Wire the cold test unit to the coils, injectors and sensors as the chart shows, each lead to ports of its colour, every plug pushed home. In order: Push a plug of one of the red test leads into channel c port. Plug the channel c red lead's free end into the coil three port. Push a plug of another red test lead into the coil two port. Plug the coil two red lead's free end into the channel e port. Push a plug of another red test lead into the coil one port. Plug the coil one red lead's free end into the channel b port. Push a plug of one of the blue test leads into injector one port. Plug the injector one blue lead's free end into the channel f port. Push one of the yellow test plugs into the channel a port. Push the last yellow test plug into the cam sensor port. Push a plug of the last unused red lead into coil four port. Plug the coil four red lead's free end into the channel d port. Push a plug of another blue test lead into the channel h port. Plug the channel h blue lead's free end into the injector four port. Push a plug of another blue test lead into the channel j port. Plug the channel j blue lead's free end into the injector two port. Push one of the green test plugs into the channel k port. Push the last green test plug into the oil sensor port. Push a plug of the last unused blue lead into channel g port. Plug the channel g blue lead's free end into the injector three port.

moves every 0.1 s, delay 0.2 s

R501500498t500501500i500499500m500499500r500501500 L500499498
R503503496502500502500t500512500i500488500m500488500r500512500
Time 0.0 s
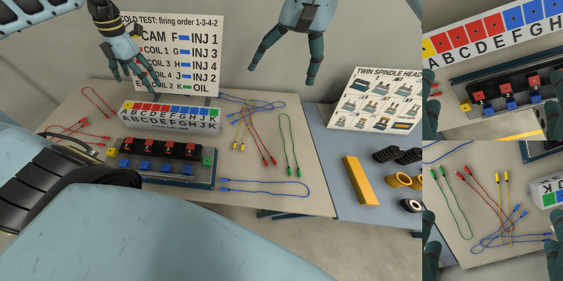C558 R540549334500600500409500542112t519434631i519566631m481566631r481434631e577527276 L439573357500600500591500458111t519566631i519434631m481434631r481566631e390527298 E525558

R506508493505500505500e523504491
R511515489509500509500t500511500i500489500m500489500r500511500e541507482
R515521485512501513500t500511499i500490499m500490499r500510499e554512472
R518526481513501517500t500511500i500489500m500489500r500511500e560521465
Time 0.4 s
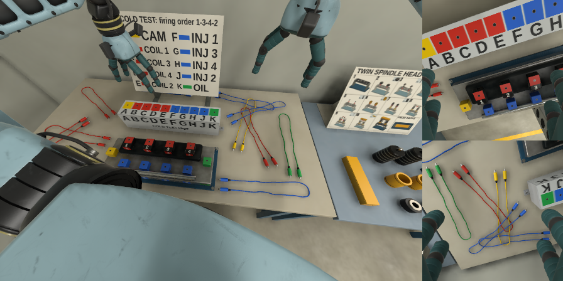C558 R542552332494600507410492542090t519447631i519554632m481554632r481446632e584528273 L439573357500600500591500458111t519566631i519434631m481434631r481566631e391527298 E525558

R519530479514501519500t500511500i500489500m500489500r500511500
R520531478515500519500t500512500i500489500m500489500r500511500
R520532479516500519500t500511500i500489500m500489500r500511500e549547452
R519531479516501519500t500512500i500489500m500489500r500511500e543546446
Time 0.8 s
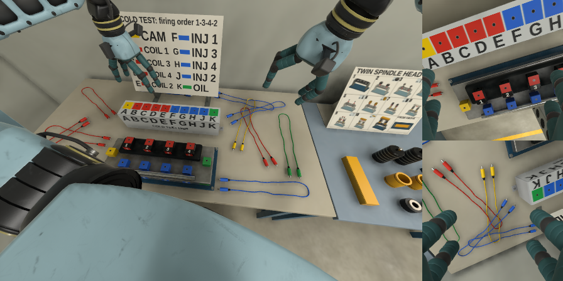C558 R546561328477595522414470540067t519460631i519543631m481543631r481457631e604537260 L438573357500600500591500458111t519566631i519434631m481434631r481566631e390527298 E525558

R518530479515501519500t500512500i500488500m500488500r500512500
R517527481513501517500t500507500i500488500m500488500r500512500
R514523484511500514500t500506500i500495500m500495500r500505500
R510516489508500509500i500494500m500494500r500506500
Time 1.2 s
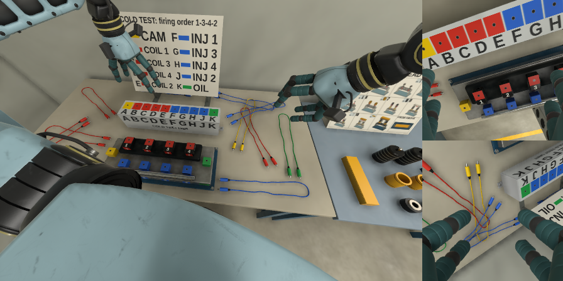C558 R552572321457581540424443532038t519474631i519528632m481528632r481472632e617551242 L438573357500600500591500458111t519566631i519434631m481434631r481566631e390527298 E525558

Rt500505499i500493498m500493498r500507498 L500500499
Rt500513495i500479493m500479493r500521493
Rt500500499i500498500m500498500r500502500
R500500499t500496501
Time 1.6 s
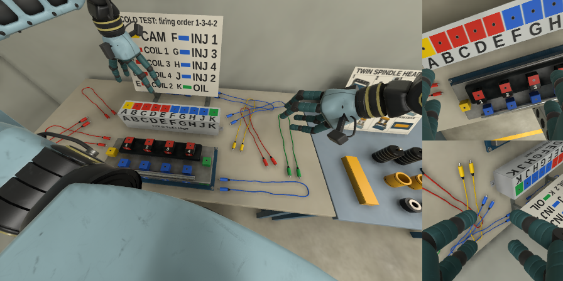C558 R554575319452576544428437529023t519480630i519520630m481520630r481480630e619556233 L438573357500600500591500458111t519566631i519434631m481434631r481566631e390527299 E525558

hold
hold
hold
hold
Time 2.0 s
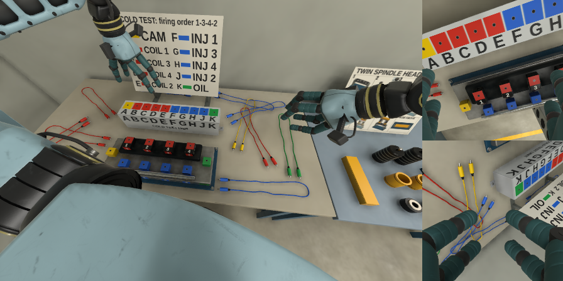C558 R554575319452576544428437529029t519477631i519522631m481522631r481478631e619556233 L438573357500600500591500458111t519566631i519434631m481434631r481566631e390527298 E525558

R500500498500500501500i500501500m500501500r500499500
hold
hold
R501499498
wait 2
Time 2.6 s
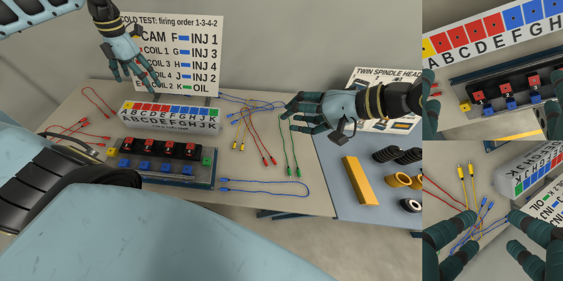C558 R554575319451576544428437529030t519477631i519523631m481523631r481477631e620556233 L438573357500600500591500458111t519566631i519434631m481434631r481566631e390527298 E525558

B500501500
B498507500
B494516499
B491527498
B488538498
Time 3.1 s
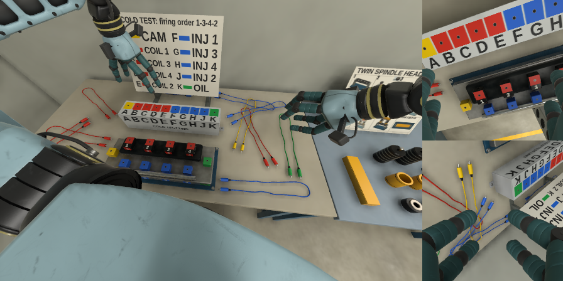C558 R554575319451575544429436529030t519477631i519523631m481523631r481477631e618556232 L438573357499600500591500458111t519566631i519434631m481434631r481566631e388527298 E525558

B485547498
B483553498
B481557497
B481559497
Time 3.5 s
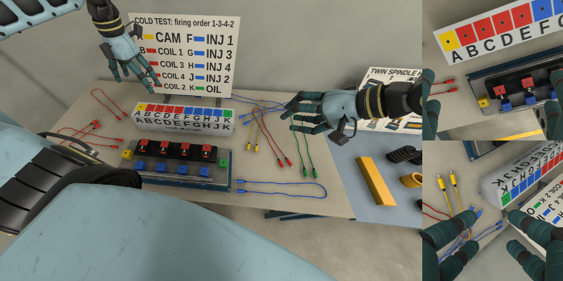C558 R554575319451576544428437529030t519477631i519523631m481523631r481477631e619556233 L438573357500600500591500458111t519566631i519434631m481434631r481566631e390527298 E525558

B481559497
B482557497
B483553497
B485546498
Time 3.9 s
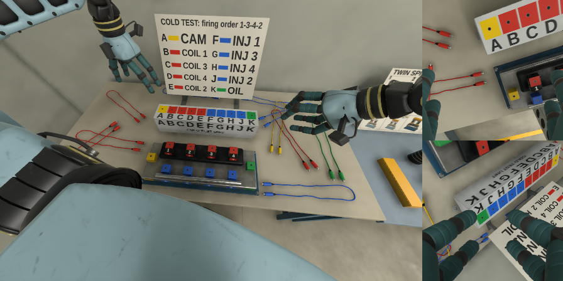C558 R554575319452576544428437529030t519477631i519523631m481523631r481477631e623556232 L439573357500600500591500458111t519566631i519434631m481434631r481566631e394527298 E525558

B487538499
B491528499
B495517499
hold
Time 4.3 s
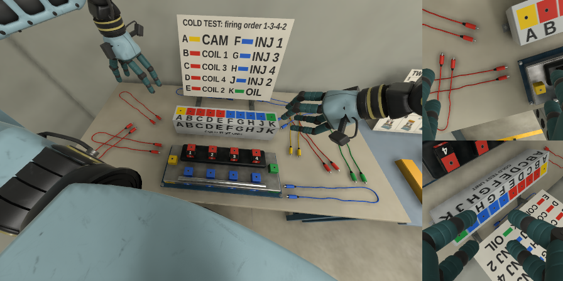C558 R555575319452576544428437529030t519477631i519523631m481523631r481477631e621556232 L439573357500600500591500458111t519566631i519434631m481434631r481566631e392527298 E525558

hold
hold
hold
hold
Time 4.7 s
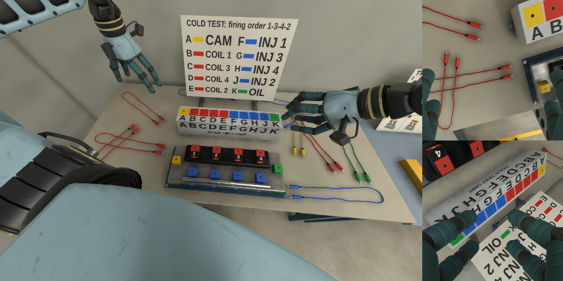C558 R554575319451575544428437529030t519477631i519523631m481523631r481477631e619556232 L439573357500600500591500458111t519566631i519434631m481434631r481566631e390527299 E525558

hold
hold
hold
L501496498t500499500i500501500m500501500r500499500
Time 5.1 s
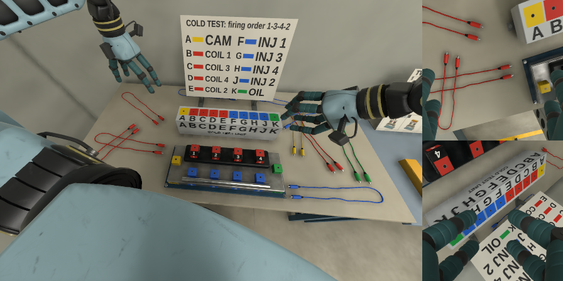C558 R554575319452576544428437529030t519477631i519523631m481523631r481477631e620556232 L438573357500600500591500458111t519566631i519434631m481434631r481566631e390527298 E525558

L500482498t500488500i500512500m500512500r500488500
L500469498
L500471498t500489500i500511500m500511500r500489500
Lt500489500i500511500m500511500r500489500
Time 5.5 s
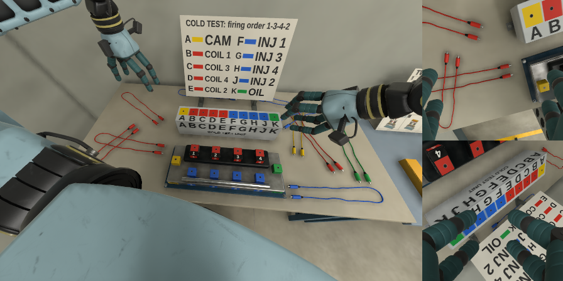C558 R554575319451576544428437529030t519477631i519523631m481523631r481477631e620556232 L438569357500600500591500458098t519557631i519442632m481442632r481558632e391525298 E525558

Lt500489500i500511500m500511500r500489500
L500498499t500489500i500511500m500511500r500489500
Lt500489500i500511500m500511500r500489500
Lt500489500i500511500m500511500r500489500
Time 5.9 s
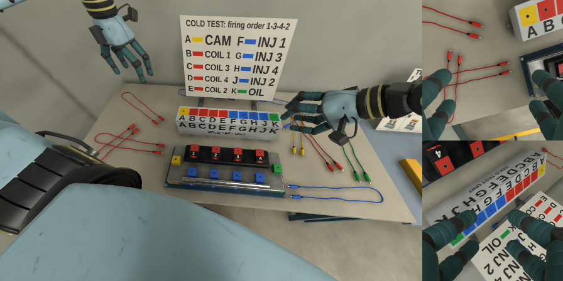C558 R554575319451576544428437529030t519477631i519523631m481523631r481477631e620556232 L438564357500600500591500458070t519542631i519456631m481456631r481544631e392523298 E525558

Lt500489500i500511500m500511500r500489500
Lt500488500i500511500m500511500r500489500
L500499498t500489500i500512500m500512500r500488500
Lt500494500i500510500m500510500r500493500
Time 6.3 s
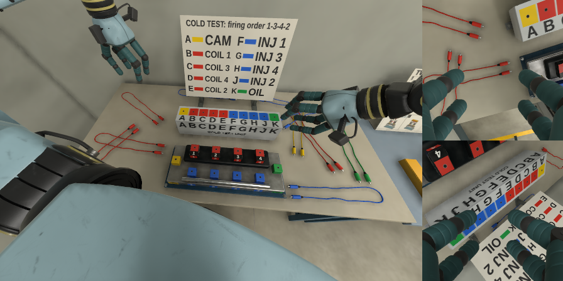C558 R554575319451576544428437529030t519477631i519523631m481523631r481477631e620556232 L438564357500600500591500458047t519530632i519466632m481466632r481533632e392523298 E525558

Lt500496499i500506499m500506499r500494499
L500499498t500496499i500505499m500505499r500494499
Lt500499500i500502500m500502500r500497500
Li500501500m500501500r500498500
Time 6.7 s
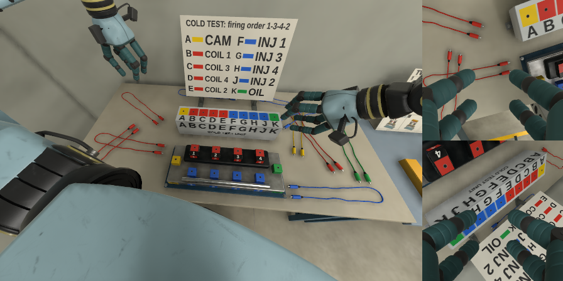C558 R554575319451576544428437529030t519477631i519523631m481523631r481477631e620556232 L438564357500600500591500458031t519523631i519476631m481476631r481525631e392523298 E525558

hold
L501500498
L504504499500503497500
L511510501500508493500e497514506
L520517503500513487500e494525509
L528523504501518481500e492537511
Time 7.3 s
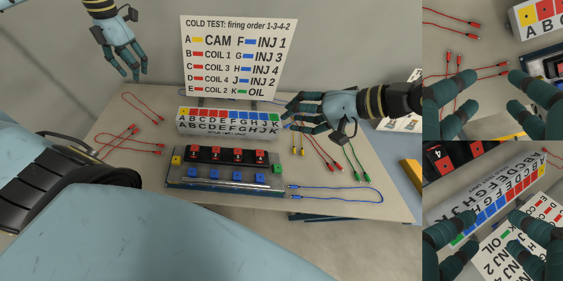C558 R554575319451576544428437529030t519477631i519523631m481523631r481477631e620556233 L440565357503600500589497455030t519523631i519477631m481477631r481523631e391524298 E525558

L534527504503522474500e490550510
L536529504506523469500e489562506
L533528504510522464500e488572499
L526525505514518461500e490579487
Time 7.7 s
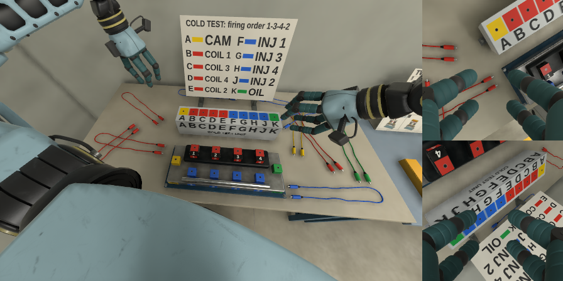C558 R554575319451576544428437529030t519477631i519523631m481523631r481477631e620556232 L451574359528596498573477435030t519523631i519477631m481477631r481523631e388539302 E525558

L514521507518512459500e492583473
L497519510522504461500e496582460
L478519511526496465500e499576445
L458520510528487472500e503566433
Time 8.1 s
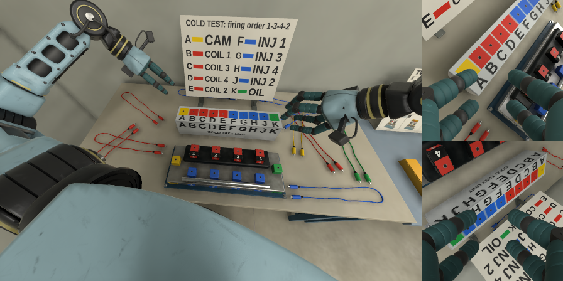C558 R554575319451576544428437529030t519477631i519523631m481523631r481477631e620556232 L459581361568573505546464419030t519523631i519477631m481477631r481523631e386566295 E525558

L440522507528481480500e508555427
L426524500526476488500e512542424
L419525493523474495500e515530426
L419524486519473501500e517519430
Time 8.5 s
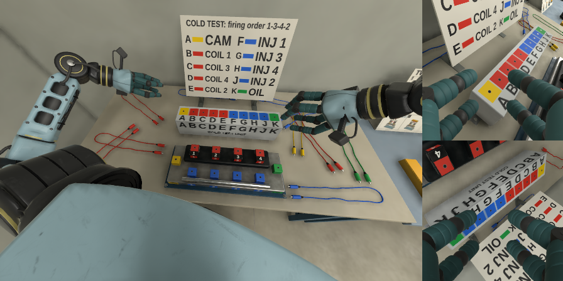C558 R554575319451576544428437529030t519477631i519523631m481523631r481477631e620556232 L442588366581545538552477418030t519523631i519477631m481477631r481523631e388586272 E525558

L425520481515475506500e517510439
L436516479511479508500e515504450
L451511481508484508500e512501464
L469506487505490505500e508500478
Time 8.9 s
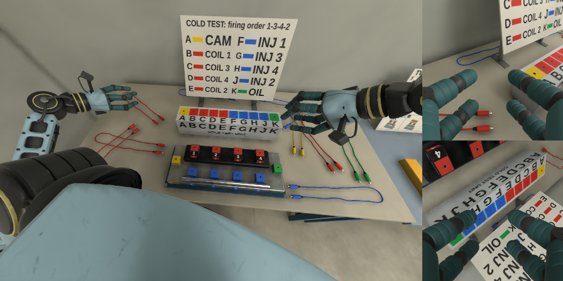C558 R554575319451576544428437529030t519477631i519523631m481523631r481477631e620556233 L415595362564536568574494433030t519523631i519477631m481477631r481523631e393591250 E525558

L485503493
hold
hold
hold
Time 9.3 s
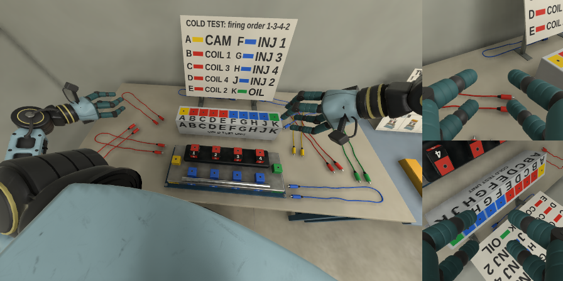C558 R554575319451576544428437529030t519477631i519523631m481523631r481477631e620556233 L407597359556536575580500440030t519523631i519477631m481477631r481523631e395591245 E525558

hold
hold
hold
L501499499
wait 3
L501517498
L500534498
L500548498
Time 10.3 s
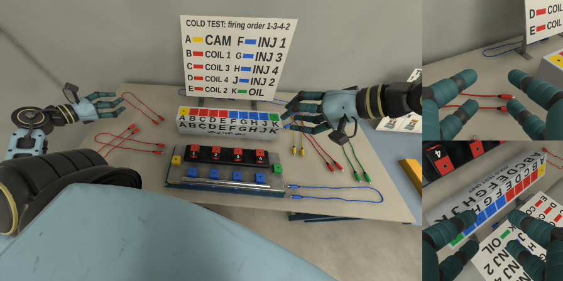C558 R554575319451576544428437529030t519477631i519523631m481523631r481477631e620556233 L407597359556536575580500440030t519523631i519477631m481477631r481523631e396592245 E525558

L499552499
L500554499
L500551498499500501500
L500536498
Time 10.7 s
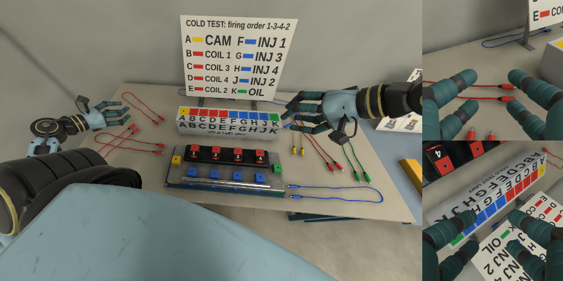C558 R554575319451576544428437529030t519477631i519523631m481523631r481477631e620556233 L407613359557535575580500440030t519523631i519477631m481477631r481523631e400597245 E525558

L500519498
hold
hold
hold
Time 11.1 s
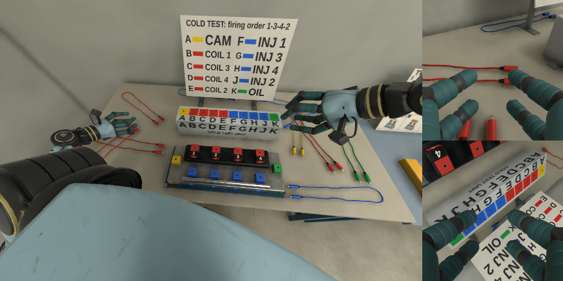C558 R554575319451576544428437529030t519477631i519523631m481523631r481477631e620556233 L407624358556536574580500440030t519523631i519477631m481477631r481523631e403600246 E525558

hold
hold
hold
L499499499
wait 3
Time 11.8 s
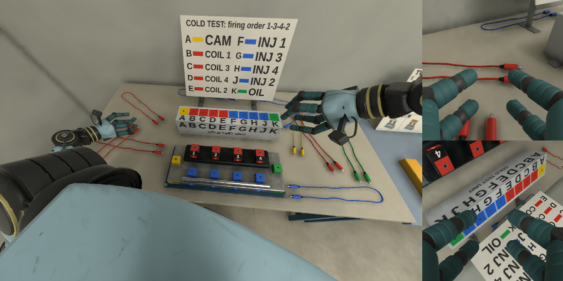C558 R554575319451576544428437529030t519477631i519523631m481523631r481477631e620556233 L407625358556536574580500440030t519523631i519477631m481477631r481523631e403600246 E525558

L498507497t500495500i500505500m500505500r500495500
L496515494
L494521491499500501500t500496499i500505499m500505499r500495499
L494522491t500487495i500519493m500519493r500481493
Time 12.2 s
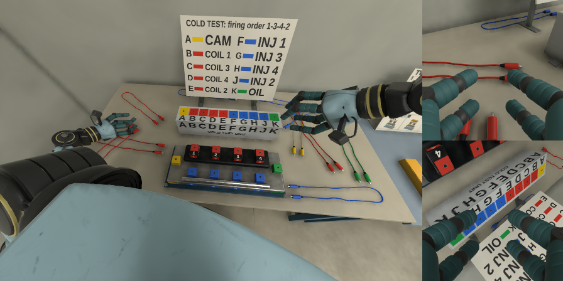C558 R554575319451576544428437529030t519477631i519523631m481523631r481477631e620556233 L406627358556536574580500440023t519519631i519480631m481480631r481520631e403600246 E525558

L495522493t500499500i500501500m500501500r500499500
L496521495t500502501e517516508
L498517496e522520511
L500511497t500503501e522519511
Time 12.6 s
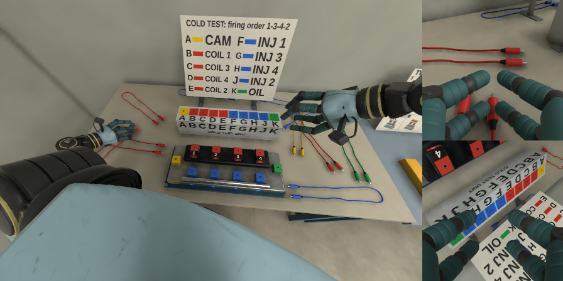C558 R554575319451576544428437529030t519477631i519523631m481523631r481477631e620556233 L404634356556537574580500440012t519515630i519486630m481486630r481514630e406602246 E525558

L500506498e514511507
hold
hold
hold
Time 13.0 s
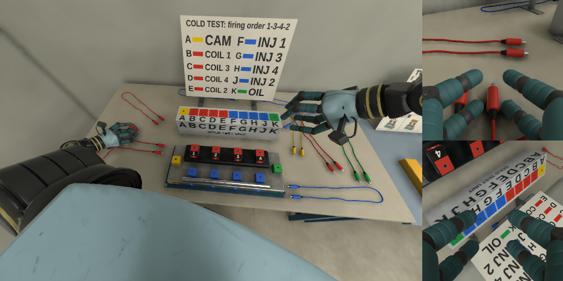C558 R554575319451576544428437529030t519477631i519523631m481523631r481477631e620556233 L404637355556537574580500440019t519518631i519482631m481482631r481518631e412607249 E525558

hold
hold
hold
Lt500495500i500504500m500504500r500496500
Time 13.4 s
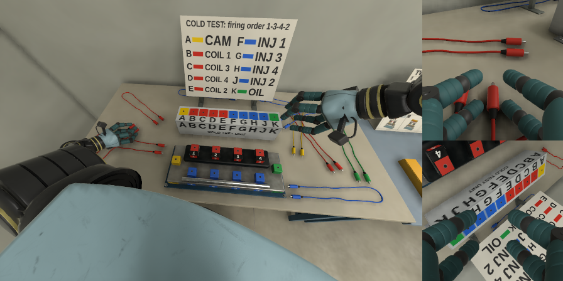C558 R554575319451576544428437529030t519477631i519523631m481523631r481477631e620556233 L404637355556538574580500440019t519518631i519482631m481482631r481518631e412607249 E525558

hold
Lt500495500i500504500m500505500r500495500
Lt500495500i500504500m500505500r500495500
Lt500495500i500504500m500505500r500495500
Lt500495500i500504500m500500499r500499500
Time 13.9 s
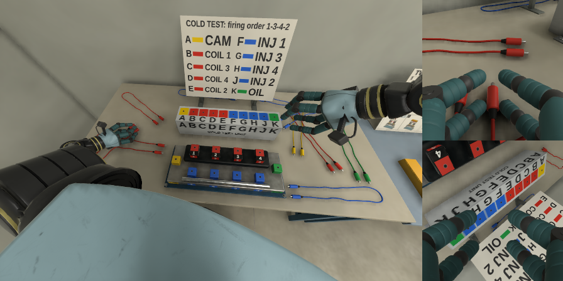C558 R554575319451575544428437529030t519477631i519523631m481523631r481477631e620556233 L404637355556538574580500440008t519511631i519487631m481486631r481514631e412607249 E525558

Lt500495500i500504501m500499500
Lt500495500i500504500r500500499
L500499500i500505500
L500495500t500498499i500503499m500503499r500496499
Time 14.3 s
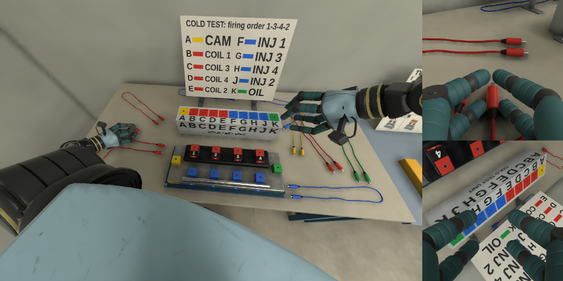C558 R554575319451576544428437529030t519477631i519523631m481523631r481477631e620556233 L404637355556538574580500440000t519506631i519491631m481486631r481514632e412607249 E525558

L500489499t500496497i500508496m500509497r500490497
L500481499t500492495i500514493m500515494r500484494
L500478498t500489494i500517491m500518492r500482492
L500483499
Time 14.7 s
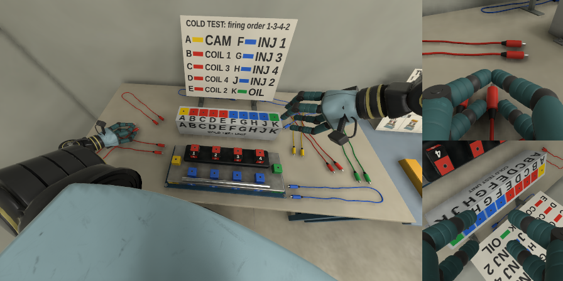C558 R554575319451576544428437529030t519477631i519523631m481523631r481477631e620556233 L404634355556538574580500440000t519504630i519493631m481487631r481512631e411607248 E525558

Lr500483492
hold
hold
hold
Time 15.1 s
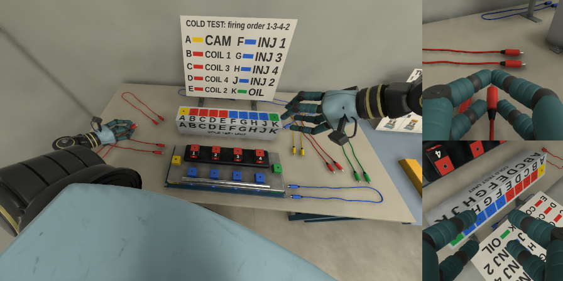C558 R554575319451576544428437529030t519477631i519523631m481523631r481477631e620556233 L404631355556538574580500440000t519504630i519493631m481487631r481512631e410606247 E525558

hold
hold
L505493500500501502500
L511486501499501505500
L520480502498502511500
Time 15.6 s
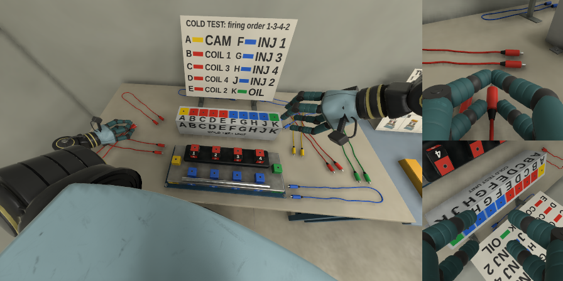C558 R554575319451576544428437529030t519477631i519523631m481523631r481477631e620556233 L404630355556538574580500440000t519504630i519493631m481487631r481512631e410606247 E525558

L528478503497502515500
L536478504496503519500
L541479505496504521500
L543480506495505522500e482488507
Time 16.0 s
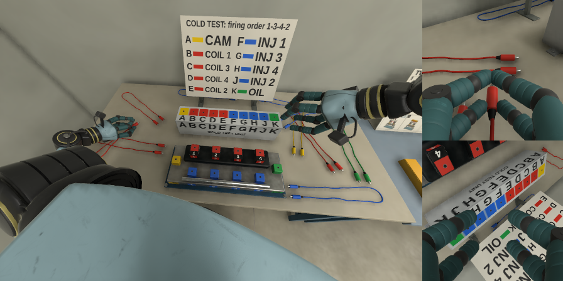C558 R554575319451576544428437529030t519477631i519523631m481523631r481477631e620556233 L411625356552547572578509438000t519504630i519493631m481487631r481512631e407603244 E525558

L544481506494506522500
L545481506494506522500
L545481506493507522500
L545480506493508521500
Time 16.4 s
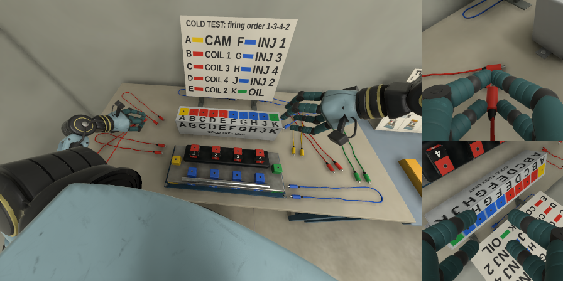C558 R554575319451576544428437529030t519477631i519523631m481523631r481477631e620556233 L425619359541564565570524433000t519504630i519493631m481487631r481512631e400598249 E525558

L545480506492508521500
L544480506492508521500
L545481505491509520500
L545481504491510520500
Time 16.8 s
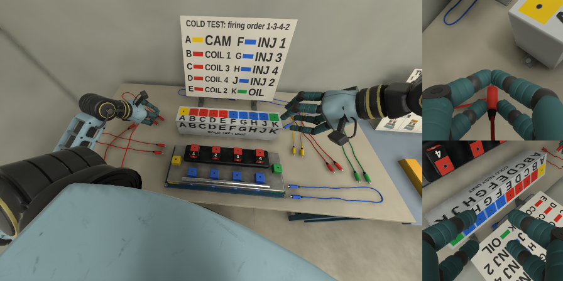C558 R554575319451576544428437529030t519477631i519523631m481523631r481477631e620556233 L441613361529578556556534424000t519504630i519493631m481487631r481512631e391592268 E525558

L545482503490511519500e493436586
L536486502491509516500e500428574
L524490502492506513500e507447554
L517492502493504510500e517483538
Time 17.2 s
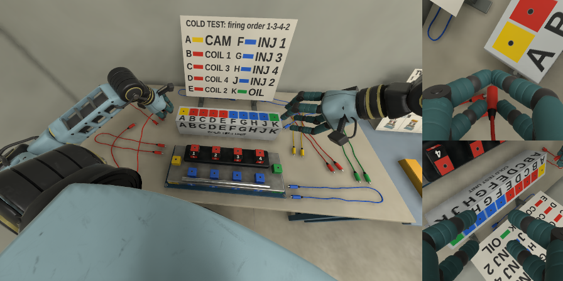C558 R554575319452576544428437529030t519477631i519523631m481523631r481477631e620556232 L458607362513589544536537414000t519504630i519493631m481487631r481512631e388572296 E525558

L519492502493505509500
L529492502491508511500
L538491502489511514500e560532546
L545490502487512515500e565515549
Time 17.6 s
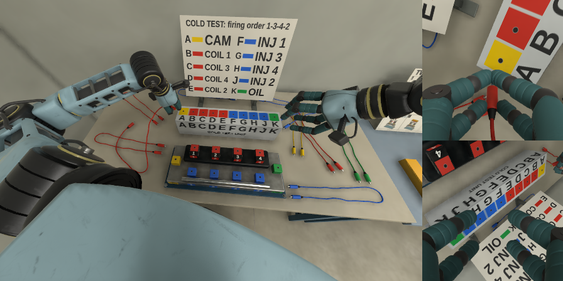C558 R554575319452576544428437529030t519477631i519523631m481523631r481477631e620556233 L462605363505593537529534411000t519504630i519493631m481487631r481512631e397573309 E525558

L546489502487513516500e564498546
L545488502486513516500e559480542
L543488501486513515500e554467537
L540489502486512514500e550459531
